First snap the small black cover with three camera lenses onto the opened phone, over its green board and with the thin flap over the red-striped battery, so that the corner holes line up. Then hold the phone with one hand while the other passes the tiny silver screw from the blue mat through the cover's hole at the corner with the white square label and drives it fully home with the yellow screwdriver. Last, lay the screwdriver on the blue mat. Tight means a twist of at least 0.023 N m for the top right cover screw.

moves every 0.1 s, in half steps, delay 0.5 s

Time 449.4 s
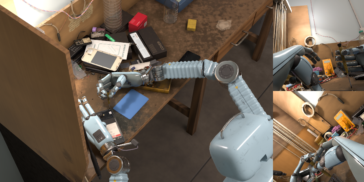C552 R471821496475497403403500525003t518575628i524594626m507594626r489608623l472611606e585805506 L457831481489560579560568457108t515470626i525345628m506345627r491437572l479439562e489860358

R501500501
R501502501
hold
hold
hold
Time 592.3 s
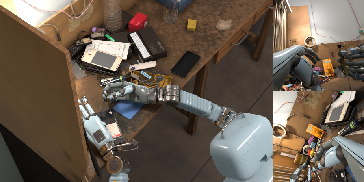C552 R471823494427484433432532566004t517577627i524594624m507600628r489608623l472611606e593860498 L457831481489560579560568457108t515470626i525345628m506345627r491437572l479439562e490860359

R493494498501464501500
R496498499501480501500
R500502500
R501504501
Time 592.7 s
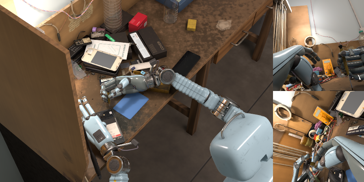C552 R471823496460484410412533533004t517577627i524594624m507600628r489608623l472611606e587852500 L457831481489560579560568457108t515470626i525345628m506345627r491437572l479439562e490860359

hold
hold
hold
hold
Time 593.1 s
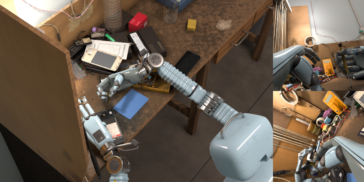C552 R471822495487484402405532508004t517577627i524594624m507600628r489608623l472611606e574841497 L457832480489560580560568458108t515470626i525345628m506345627r491437572l479439562e490860359

R500498500499500499500
R501500501
hold
R500502500
hold
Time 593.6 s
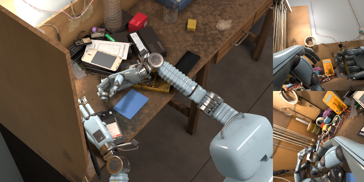C552 R471822495486484402406532508004t517577627i524594624m507600628r489608623l472611606e574841497 L457831481489560579560568457108t515470626i525345628m506345627r491437572l479439562e490860359

hold
hold
R500502500
R501504499
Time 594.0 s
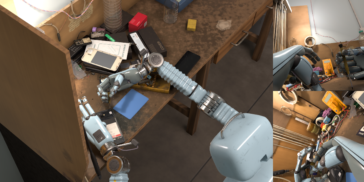C552 R471822495486484402406533508004t517577627i524594624m507600628r489608623l472611606e574841497 L457831481489560579560568457108t515470626i525345628m506345627r491437572l479439562e490860359

R501504499
R500502500
R500504500
hold
R500504500
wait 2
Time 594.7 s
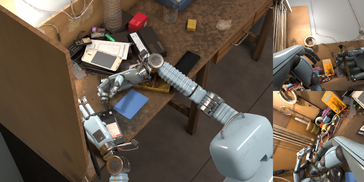C552 R471823495486484402406532508004t517577627i524594624m507600628r489608623l472611606e574841497 L457832481489560579560568457108t515470626i525345628m506345627r491437572l479439562e490860359

R501504501500512500500
R504504501500522500500
R507504502500528497500
R507504502500534497500
R508504500500536500500
R509506497499534501500
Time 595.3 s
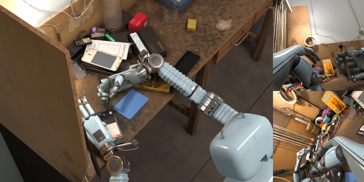C552 R471823495486484402406532508004t518576627i524594624m507600628r489608623l472611606e574841497 L457831481489560580560568457108t515470626i525345628m506345627r491437572l479439562e490860359

R507506496500534500500
R507506496500534500500
R509506494499534499500
R507506493499534499500
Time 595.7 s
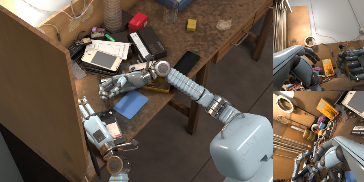C552 R471823496466484407410533528004t518576627i524594625m507600628r489608623l472611606e585850500 L457832481489560580560568457108t515470626i525345628m506345627r491437572l479439562e490860359

R504504493500534500500e497530483
R504504493500534500500
R504504493500534500500
R504504496499536501500
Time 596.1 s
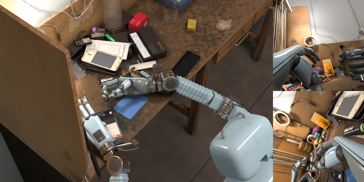C552 R472823496443484420420532551004t518576627i524594625m507600628r489608623l472611606e595854502 L457831481489560580560568457108t515470626i525345628m506345627r491437572l479439562e490860359

R503504494499536501500
R503504494499534499500
R502504493499534499500
R502504493499536501500e457518456
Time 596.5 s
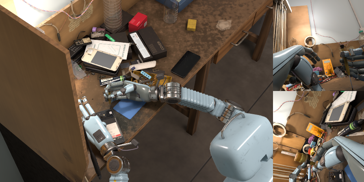C552 R472823495424484437435532569004t518577627i524594625m507600628r489608623l472611606e595860499 L457831481489560580560568457108t515470626i525345628m506345627r491437572l479439562e490860359

R502504490499536501500
R502504490500536500500
R500504492500536500500
R500504492499534499500e455494460
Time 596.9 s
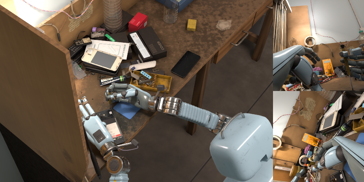C552 R473823495410484458456532584004t518577627i524594625m507600628r489608623l472611606e587868489 L457831481489560580560568458108t515470626i525345628m506345627r491437572l479439562e490860359

R500504494497532500500
R500504494499526501500
R499504496500516500500
hold
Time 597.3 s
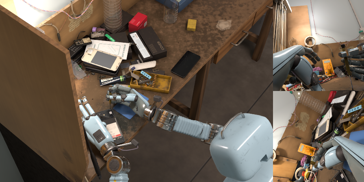C552 R473823495403483484479532593003t518577627i524594625m507600628r489608623l472611606e577871480 L457831481489560579560568458108t515470626i525345628m506345627r491437572l479439562e490860359

hold
hold
hold
R500500500
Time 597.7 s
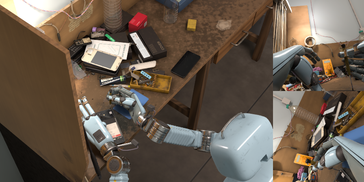C552 R473823495402483506500532595003t518578627i524594625m507600628r489608623l472611606e569869472 L457831481489560580560568458108t515470626i525345628m506345627r491437572l479439562e490860359

R500498500
R500494500
R500492500500498500500
R499494501500486500500
R497498506500474500500e532506533
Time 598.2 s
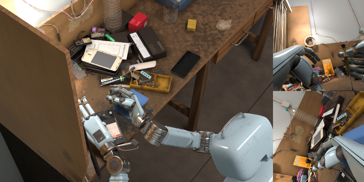C552 R473823495402483509503532595002t518578627i524594625m507600628r489608623l472611606e568869471 L457831481489560580560568458108t515470626i525345628m506345627r491437572l479439562e490860359

R498500510500462500500
R498500510500454500500
R500498508500452500500e561498557
R500498508500452500500
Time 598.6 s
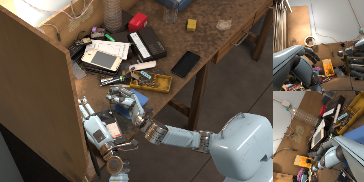C552 R473822494402483507501532595002t518578627i524594625m507600628r489608623l472611606e567868471 L457831481489560580560568457108t515470626i525345628m506345627r491437572l479439562e490860359

R500498508500452500500
R497500508500452500500e561464563
R497500508500450500500e557450564
R496498507501450499500e549440562
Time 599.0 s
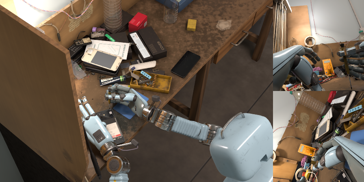C552 R472822495404484478473532591002t518578627i524594624m507600628r489608623l472611606e576870480 L457831481489560580560568457108t515470626i525345628m506345627r491437572l479439562e490860359

R496498507501452499500
R497498511500454500500e514446534
R496498513500454500500e483472508
R493498510500454500500e455484491
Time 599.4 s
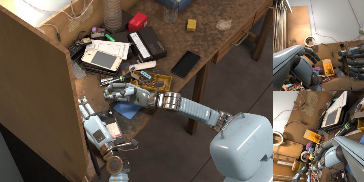C552 R472822495418484445443533575002t518578627i524594624m507600628r489608623l472611606e589865492 L457831481489560579560568457108t515470626i525345628m506345627r491437572l479439562e490860359

R491498506501452501500
R491496503501454501500
R492496500501460501500
R493496498501468501500
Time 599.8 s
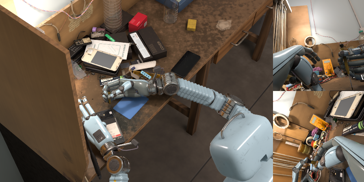C552 R472822495443484419420533550002t518578627i524594624m507600628r489608623l472611606e596853503 L457831481489560579560568457108t515470626i525345628m506345627r491437572l479439562e490860359

R499500499500482500500
R500502500
hold
R500502500
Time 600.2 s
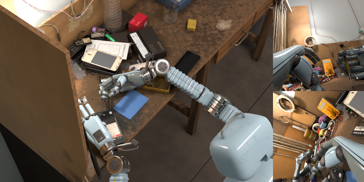C552 R471822496475483405407533519002t518578627i524594624m507600628r489608623l472611606e583847500 L457832481489560579560568457108t515470626i525345628m506345627r491437572l479439562e490860359

hold
hold
hold
R501502501499500501500
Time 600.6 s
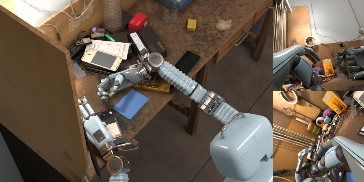C552 R471822495486483402406532507002t518578627i524594624m507600628r489608623l472611606e575840498 L457832481489560579560568458108t515470626i525345628m506345627r491437572l479439562e490860359

R501504501
hold
hold
R500500500
hold
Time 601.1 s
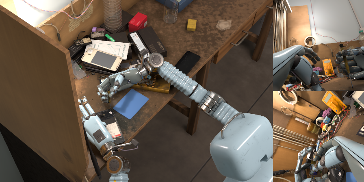C552 R471822495486483402406532508002t518578627i524594624m507600628r489608623l472611606e575840498 L457831481489560579560568457108t515470626i525345628m506345627r491437572l479439562e490860359

hold
R499496499
R497494497
R499498499
R500502500
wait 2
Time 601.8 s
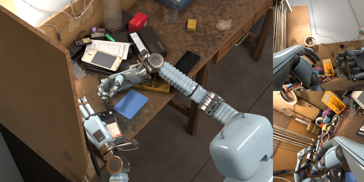C552 R471823496486483403406532508002t518578627i524594624m507600628r489608623l472611606e575841498 L457832481489560579560568457108t515470626i525345628m506345627r491437572l479439562e490860359

R500500500
hold
hold
R500502500
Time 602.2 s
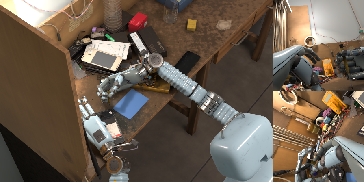C552 R471822495486483403406532508002t518578627i524594624m507600628r489608623l472611606e575841498 L457831481489560579560568457108t515470626i525345628m506345627r491437572l479439562e490860359

R500504500
R501504499
R501504499
R500504500
R500506500
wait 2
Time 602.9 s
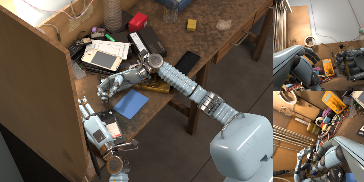C552 R471823496486483403406532508002t518578627i524594624m507600628r489608623l472611606e574841497 L457832481489560579560568457108t515470626i525345628m506345627r491437572l479439562e490860359

hold
hold
R500506500
hold
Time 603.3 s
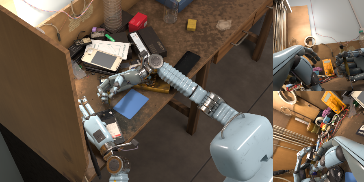C552 R471823495486482403405532508002t518578627i524594624m507600628r489608623l472611606e575841497 L457831481489560580560568457108t515470626i525345628m506345627r491437572l479439562e490860359

R499506501
hold
R500506500
hold
hold
R500508500
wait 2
R500500500i500501501
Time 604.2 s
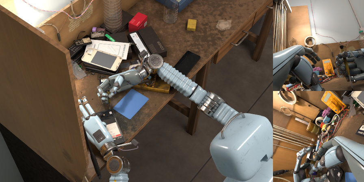C552 R471824495486482403405532508002t518578627i524593624m507600628r489608623l472611606e575841497 L457831481489560580560568458108t515470626i525345628m506345627r491437572l479439562e490860359

hold
Rm499500500
hold
Ri500499500
hold
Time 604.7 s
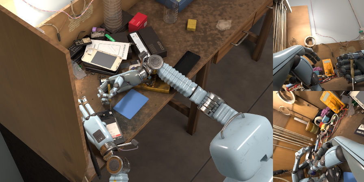C552 R471825496486483403406532508000t518580626i523591623m507600628r489608623l472611606e575842497 L457832481489560579560568457108t515470626i525345628m506345627r491437572l479439562e490860359

hold
hold
hold
hold
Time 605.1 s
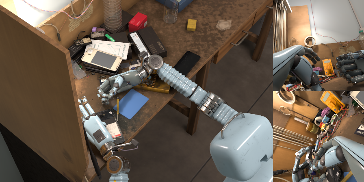C552 R471825496486483403406532508000t519581626i524593624m507600628r489608623l472611606e575842497 L457831481489560579560568457108t515470626i525345628m506345627r491437572l479439562e490860359

hold
hold
hold
hold
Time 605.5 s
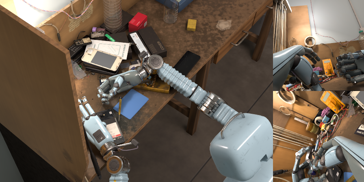C552 R471825496486483403406532508000t519581626i524593624m506600628r489608623l472611606e575842497 L457831481489560579560568457108t515470626i525345628m506345627r491437572l479439562e490860359

R501498501507498502500t498498500i501509503m500502499r500495500l500494500
R504494504514498503500t497489502i501513503m500508499r500500499l501500500
R508488506523496503500t498490502i501513502r500501500l500501500
R510486507531494503500t499492502
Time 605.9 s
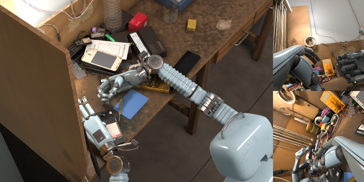C552 R471825496486483403406532508000t519581626i524593624m506600628r489608623l472611606e575842497 L457832481489560579560568457108t515470626i525345628m506345627r491437572l479439562e490860359

R510484510535494502500
R511486509535494502500i500501500
R511486509537494503500t500499500
R510486507537492503500
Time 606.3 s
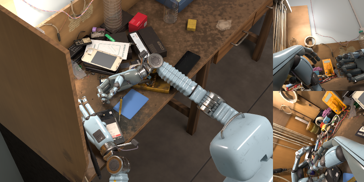C552 R471824496487488402405530508006t517579626i525600627m506602627r489606622l472608606e574840498 L457832481489560579560568457108t515470626i525345628m506345627r491437572l479439562e490860359

R508488506534492503500
R508494503535494502500
R507500502537494503500
R506504500535492505500
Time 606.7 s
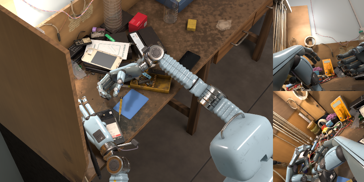C552 R474822498492512401404526511020t516571628i525607627m506608627r489608623l472611606e574832499 L457831481489560580560568457108t515470626i525345628m506345627r491437572l479439562e490860359

R506508500534492503500
R506508497535494502500
R506508497537494503500 L500498500
R506508497535494505500 L501494501
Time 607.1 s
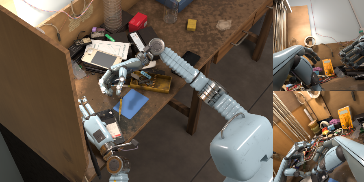C552 R476822500496539408403521513021t516570628i525607627m506608627r489608623l472611606e574826500 L457832481489560580560568457108t515470626i525345628m506345627r491437572l479439562e490860359

R507508499534494503500 L507488504500498500500e496494507
R507508496535492502500e515492510 L518484507501494501500e500500517
R507508496537492503500 L532486513501486501500
R507510496535494505500 L545490520500480500500
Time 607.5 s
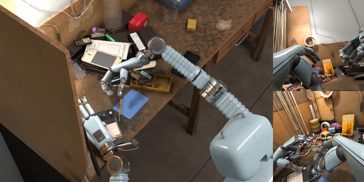C552 R478824500500562422402515512021t516570628i525607627m506608627r489608623l472611606e575824501 L457832481489560579560568457108t515470626i525345628m506345627r491437572l479439562e490860359

R509510497534494503500 L552494525500476500500
R507510496534492503500 L555496525499476501500
R507510496534492503500 L545498520499480501500
R507512496535494502500 L531502515500486500500
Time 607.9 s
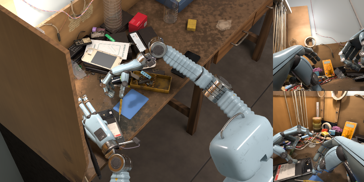C552 R479827501501581442401509511021t516570628i525607627m506608627r489608623l472611606e578823503 L458830482487560579561568459108t514471626i525345628m506345627r491437572l479439562e489860360

R506512494535494502500 L518504507
R507510496532492505500 L507504502500498500500
R506508497525494503500
R503506497517496500500
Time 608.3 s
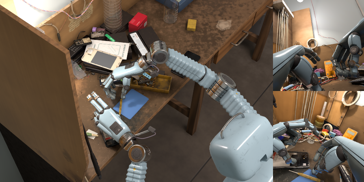C552 R480830501501594466400504507021t516570628i525607627m506608627r489608623l472611606e581823505 L468828486474560576567568470108t514471626i525345628m506345627r491437572l479439562e495867375

R503502497508498500500
hold
hold
hold
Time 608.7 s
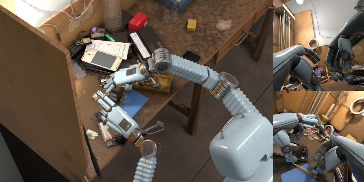C552 R482833501500600492400500503021t516570628i525607627m506608627r489608623l472611606e585823507 L472829488469559574569568474108t514471626i525345628m506345627r491437572l479439562e499869381

hold
hold
L500500500
L500502500
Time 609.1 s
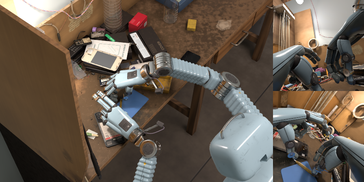C552 R482834502500600501400500501021t516570628i525607627m506608627r489608623l472611606e586823507 L472829488469560574569568474108t514471626i525345628m506345627r491437572l479439562e499869381

L500504500
L501504499e499498496
L501504499e499498496
L500504500e500500497
L500504500
hold
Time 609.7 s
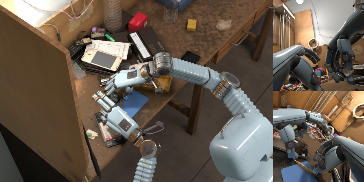C552 R482834502500600500400500501021t516570628i525607627m506608627r489608623l472611606e586823507 L472830488469560574569568474108t514471626i525345628m506345627r491437572l479439562e499869381

hold
L500500500
hold
hold
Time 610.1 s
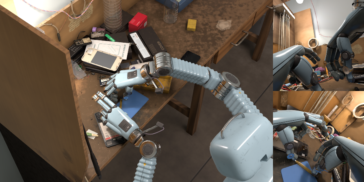C552 R482834502500600500400500501021t516570628i525607627m506608627r489608623l472611606e586823507 L472831488469560574569568474108t514471626i525345628m506345627r491437572l479439562e499869380

hold
hold
L501500499
L501502499
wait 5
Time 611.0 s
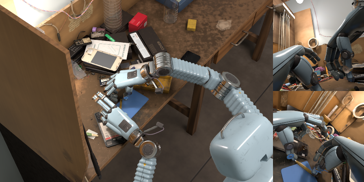C552 R482834502500600500400500501021t516570628i525607627m506608627r489608623l472611606e586823507 L472831488469560574569568474108t514471626i525345628m506345627r491437572l479439562e499870380

hold
L500500500
L500502500
hold
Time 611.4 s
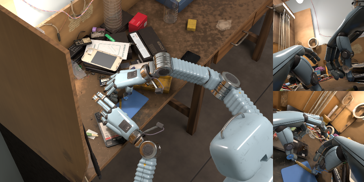C552 R482834502500600500400500501021t516570628i525607627m506608627r489608623l472611606e586823507 L472832488469560574569568474108t514471626i525345628m506345627r491437572l479439562e499870380

hold
hold
L500500497
hold
hold
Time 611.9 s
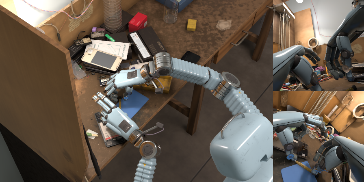C552 R482834502500600500400500501021t516570628i525607627m506608627r489608623l472611606e586823507 L472832488469560574569568474108t514471626i525345628m506345627r491437572l479439562e499870380

L500500500
hold
hold
R500502500
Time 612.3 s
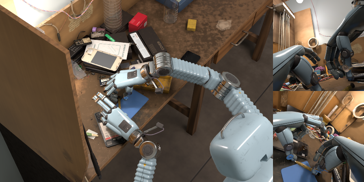C552 R482834502500600500400500501021t516570628i525607627m506608627r489608623l472611606e586823507 L472832488469560574569568474108t514471626i525345628m506345627r491437572l479439562e499870380

R499506501500496503500
R496510501500494503500
R496514501501492504500
R497516503500492506500
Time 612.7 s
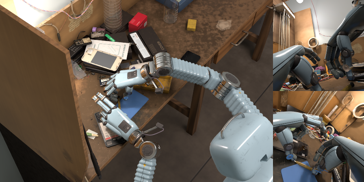C552 R482834502500600500400500501021t516570628i525607627m506608627r489608623l472611606e586823507 L472832488469560574569568474108t514471626i525345628m506345627r491437572l479439562e499870380

R497514503500492506500
R497510503499494504500
R499508501499496501500
hold
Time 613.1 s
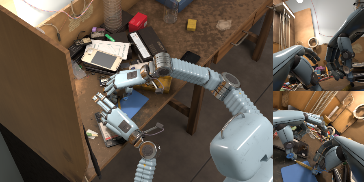C552 R482835502498600500400498499021t516570628i525607627m506608627r489608623l472611606e586825507 L472832488469560574569568474108t514471626i525345628m506345627r491437572l479439562e499870380

hold
hold
hold
R500498497
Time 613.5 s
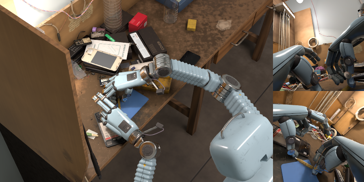C552 R481839502495600500400495493021t516570628i525607627m506608627r489608623l472611606e587828507 L472832488469560574569568474108t514471626i525345628m506345627r491437572l479439562e499870380

hold
hold
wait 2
R501502499
R500504500
